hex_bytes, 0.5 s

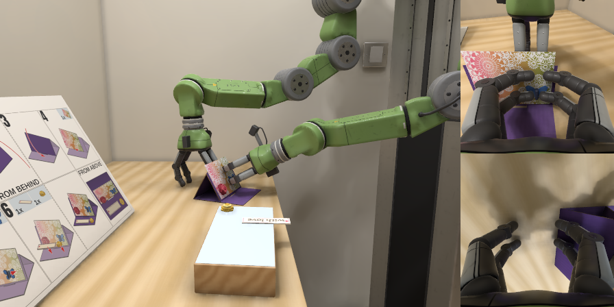R -96 254 951, 5 100 -2, 91 -6 -40, 59, tips 18 -38 146, 18 37 147, -18 37 147, -18 -38 147. L -6 229 923, -81 46 36, 41 1 91, 11, tips 18 15 131, 18 -12 130, -18 -12 128, -18 11 128. Base. Camera 274, 0 18 98, 100 1 0

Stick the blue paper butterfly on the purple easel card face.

80E7927EC80080080078B8008008008007F18018007F07FE80080080081F77766C8117707E6B1D8008337FA8007D08028007AE8038008417FE800800800
